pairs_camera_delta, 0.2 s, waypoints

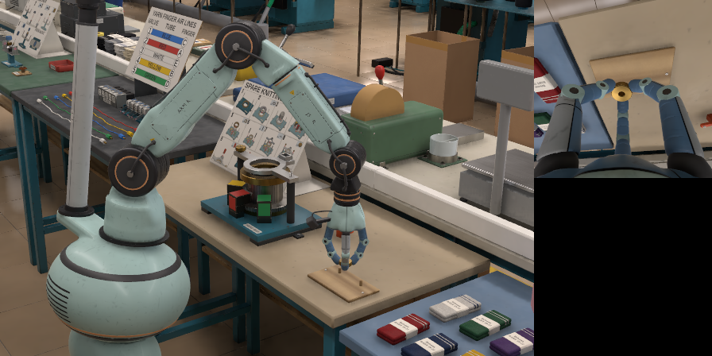R 182 194 1926, 1 94 35, 8 -35 93, 23, tips 0 -21 146, 16 9 145, -18 10 146. Base. Camera 937, 0 -94 -35

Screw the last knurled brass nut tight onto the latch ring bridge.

position x=-16 y=-46 z=+31 rotation rx=-0.1 ry=-15.0 rz=-5.7 grip=-15 thumb thumb_x=+0 thumb_y=+14 thumb_z=-6 index index_x=-16 index_y=-10 index_z=-9 middle middle_x=+18 middle_y=-11 middle_z=-10
